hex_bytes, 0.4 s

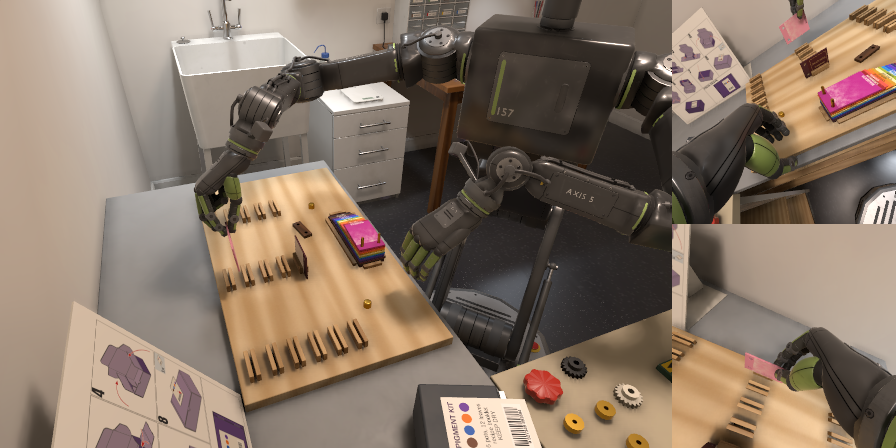R -200 482 652, 14 95 -27, -94 4 -34, 0, tips 15 41 124, 23 54 125, 6 54 125, -10 41 57, -22 41 52. L 162 529 615, -6 99 13, 91 0 41, 35, tips 15 -22 125, 21 -71 125, 4 -72 126, -12 -73 122, -27 -75 109. Base. Camera 618, 0 59 81, 100 0 0

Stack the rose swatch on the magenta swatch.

7EE4C381EC917C19BBFFF8008008008008008008008008007FC80F7F97FA8107F1800800800800800800A24800800800800800800800800800800800800800800800800800800
